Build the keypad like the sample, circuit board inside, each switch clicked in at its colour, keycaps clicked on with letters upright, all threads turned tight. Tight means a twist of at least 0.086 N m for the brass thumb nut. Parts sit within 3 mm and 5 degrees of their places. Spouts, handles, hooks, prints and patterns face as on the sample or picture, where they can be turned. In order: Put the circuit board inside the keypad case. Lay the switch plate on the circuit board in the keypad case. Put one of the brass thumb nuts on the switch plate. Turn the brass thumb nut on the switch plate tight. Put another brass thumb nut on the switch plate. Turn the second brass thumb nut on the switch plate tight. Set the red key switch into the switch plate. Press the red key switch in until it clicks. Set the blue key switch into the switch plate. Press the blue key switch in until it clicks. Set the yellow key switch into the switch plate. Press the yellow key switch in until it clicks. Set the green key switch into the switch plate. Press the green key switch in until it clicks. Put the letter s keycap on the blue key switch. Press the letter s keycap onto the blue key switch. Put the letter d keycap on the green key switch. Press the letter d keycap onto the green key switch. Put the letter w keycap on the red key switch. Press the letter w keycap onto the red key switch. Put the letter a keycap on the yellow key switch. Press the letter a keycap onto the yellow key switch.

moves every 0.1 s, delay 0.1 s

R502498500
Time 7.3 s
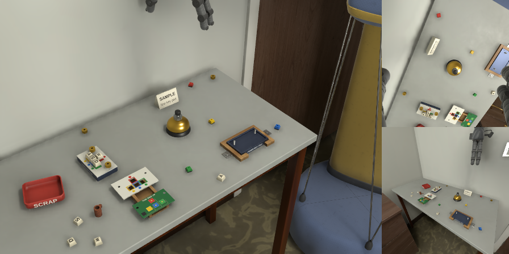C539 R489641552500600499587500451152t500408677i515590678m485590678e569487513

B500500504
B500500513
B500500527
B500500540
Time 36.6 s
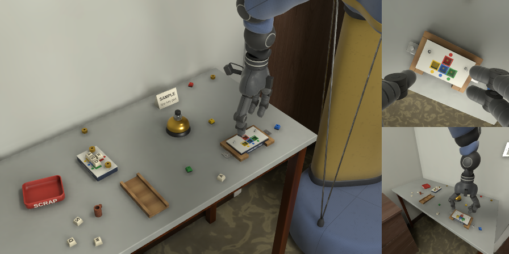C539 R540701510498600500542501591069t500448676i515540670m485539669e585545439

R501498501504459501500t500512487i500489493m500490494
R501499501504458501500t500512486i500490498m500491498
R499499502504458501500t500510490i500489499m500494499
R492499502505458500500t500507495i500494500m500495500
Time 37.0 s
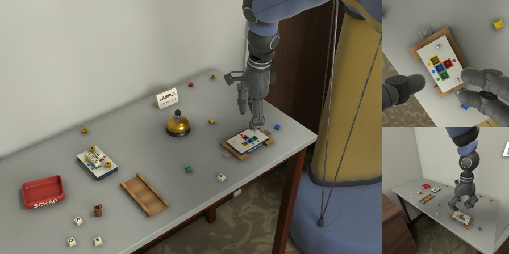C539 R540701510495600504481495598040t500464662i515527660m485527660e594548437

R483499503505458500500t500505499i500495500m500495500e501509498
R471499504505459499500t500505500i500498500
R460499505506459499500t500505500m500497500
R452499507506458499500t500507500
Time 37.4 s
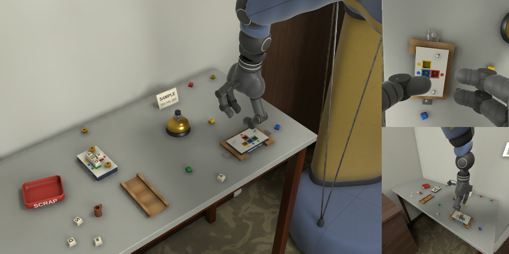C539 R530701511492599508428489568028t500471659i515521660m485522660e595552436

R447498507506458499500t500504499i500498499m500498499e474518502
R445498507507459498500t500503500i500499500m500499500e471519504
R445498507507459498500t500502499i500497499m500497499e471522505
R445499508507461498500t500506497i500495498m500494498e472525505
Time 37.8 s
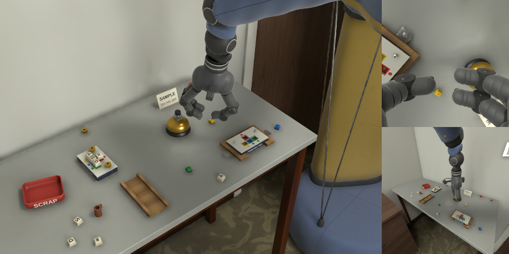C539 R507701513489599512401488512021t500476658i515520660m485520660e584559437

R445499507506465498500t500501500i500501500m500501500e471524506
R446498507505472498500t500500501e469523508
R445498508504479499500e466521511
R445499508502488500500m500502501e461515515
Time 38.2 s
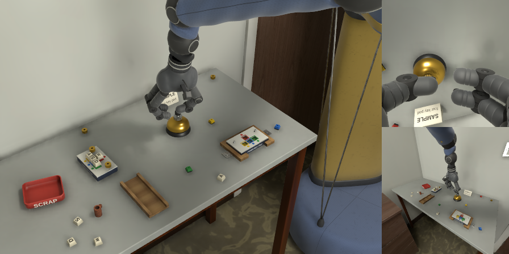C539 R483701516487598515407493464018t500479658i515520659m485519659e571568440

R444498508500495501500e458510518
R445499508e458509520
R445501507e458510522
R445506507e457512524
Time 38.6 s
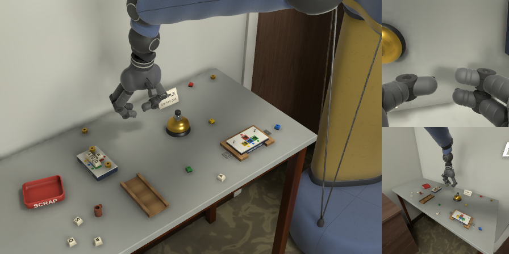C539 R458702519486598515410494457020t500478658i515520660m485521660e554572447

R445511507e455514528
R446519507e455518530
R447524508e456522533
R454524506e463522531
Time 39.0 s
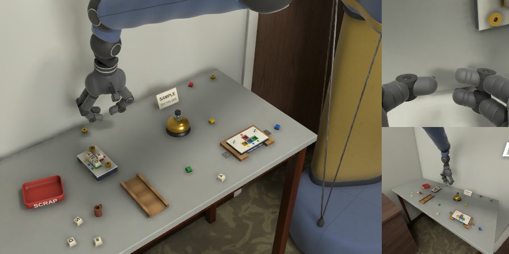C539 R434708522486598515410494457020t500478658i515520660m485521660e536577458

R462521505e468521528
R475514503e477516521
R486508503e484511515
R495503501
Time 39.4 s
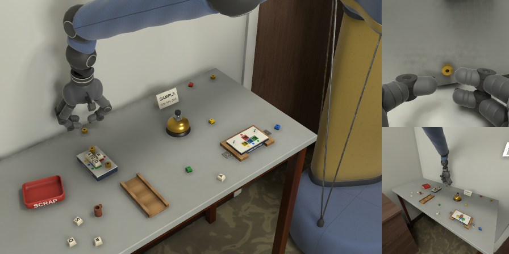C539 R419717523486598515410493457020t500478658i515520660m485521660e523584469

hold
hold
R501498501500500500500
hold
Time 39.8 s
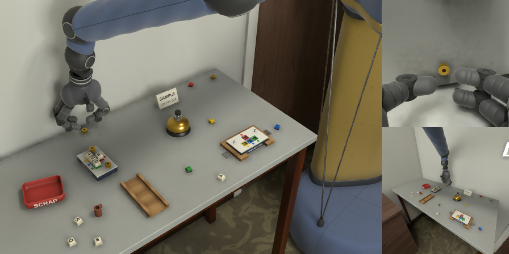C539 R418717524485598514410493457020t500478658i515520660m485521660e522585470

hold
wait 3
R502498501
hold
hold
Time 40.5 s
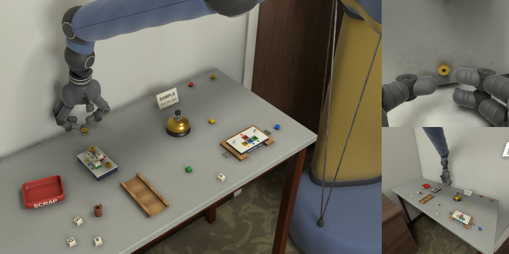C539 R418717524485598515410493457020t500478658i515520660m485521660e522585470

hold
R500500501
R500502501
R500506502
R501509503
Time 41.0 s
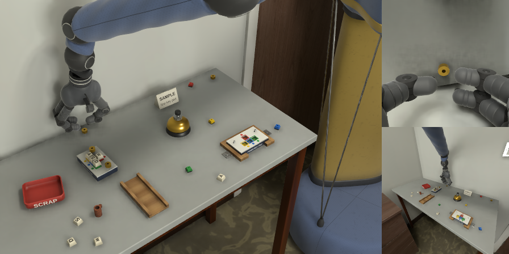C539 R418718523485598515410493457020t500478658i515520660m485521660e522585470

R501510502
R501509501
R501506501
R501503501
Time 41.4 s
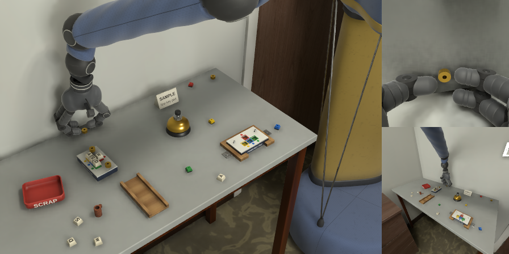C539 R418722524485598515410493457020t500478658i515520660m485521660e521588471

R501501500
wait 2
Ri500500501
R501500501
Ri500501501
Ri500501502
hold
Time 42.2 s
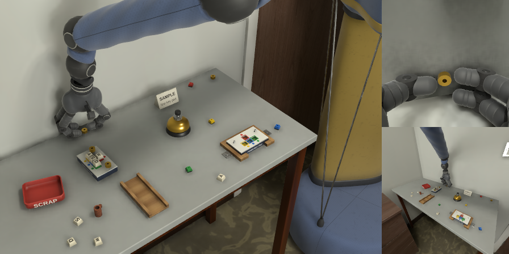C539 R417724524485598514410493457020t500478658i515520659m485521660e521589472

hold
Rt500505500i500496501m500495500
hold
Ri500496501m500495500
Rt500503500i500496501m500495500
Rt500503500i500496501m500495500
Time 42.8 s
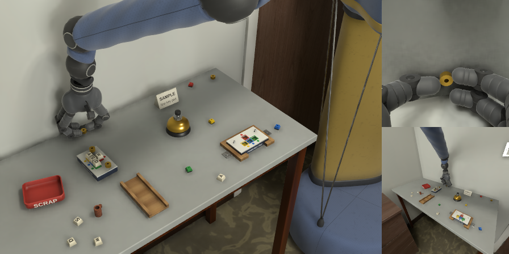C539 R417724524485598514410493457012t500482658i515517659m485516660e520589472

Rt500498500i500501501m500495500
Rm500495500
Rm500495500
Rt500502499i500500501m500500499
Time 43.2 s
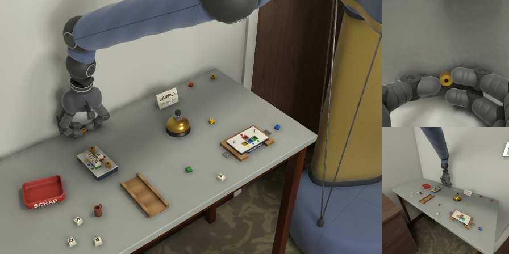C539 R417724524485598514410493457009t500482659i515516659m485511660e520589472

Rt500504499i500498500m500500499
Rm500500499
Rt500503499
Ri500497500
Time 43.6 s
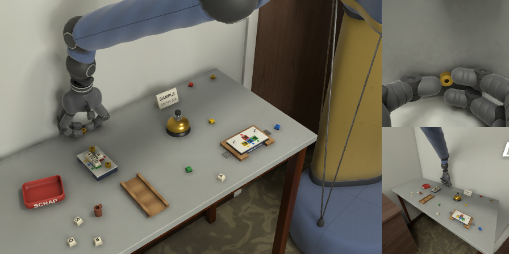C539 R417724524485598514410493457007t500484658i515516659m485509659e520589472

hold
hold
R502496501
R502490501
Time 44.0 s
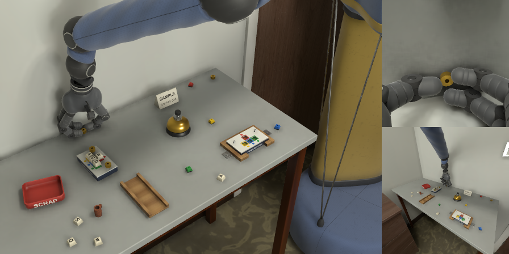C539 R417724524485598514410493457006t500484658i515516659m485509659e520589472

R505480501e502492498
R511471500t500501500e505484494
R520466498e514483487
R530466497500499500500
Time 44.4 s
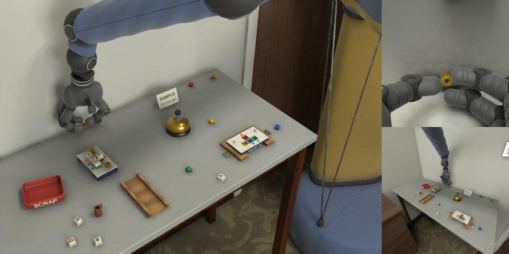C539 R420717523485598514410493457006t500484658i515516660m485509659e523584469

R541472495500498500500
R549480494e532488474
R554489493501499499500t500502499i500497499
R554495493501498499500m500499500
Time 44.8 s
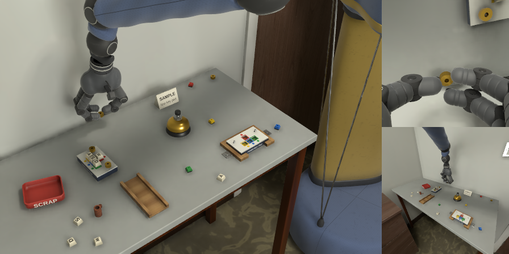C539 R436705521484598514411492455006t500484658i515516660m485509659e537577458

R554499494t500503499i500496499e535499478
R555500493500498499500i500496498e535497480
R555499493e536497481
R555499494501499499500m500499500e539499481
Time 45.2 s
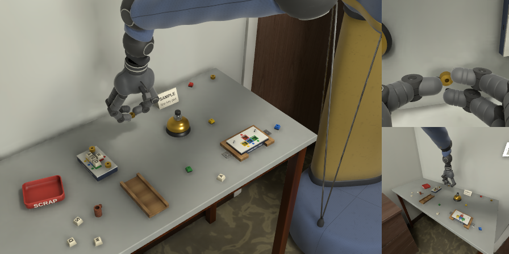C539 R459704518484598513412492453005t500485658i515516660m485508659e554575447

R555498493501498500500e540500483
R555499493t500501499e541498484
R554500493500499499500t500501500m500501501
R554500493500498499500
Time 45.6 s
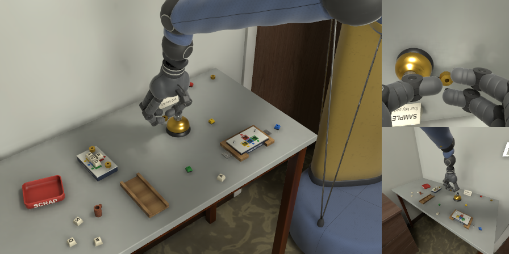C539 R482704514483598514414492450004t500485658i515516660m485507659e573573439

R554503494i500497499m500501500
R554507493500498499500e545505489
R553512493e545508491
R552516494500499500500e544511492
